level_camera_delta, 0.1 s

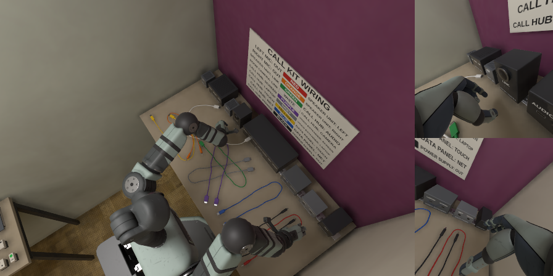R 229 1203 128, -5 98 21, 97 0 23, 81, tips 13 -10 103, 18 89 104, 3 90 105, -11 90 102. L -6 1329 667, 46 86 22, 43 0 -90, 18, tips 12 -18 104, 13 -61 105, 5 -36 62, -9 -33 55. Base. Camera 1411, -8 91 42, 100 9 0

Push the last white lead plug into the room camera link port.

R499500501t500500500 L460504551500512500501t500500500i500501500m500500500r500500500 B500500500
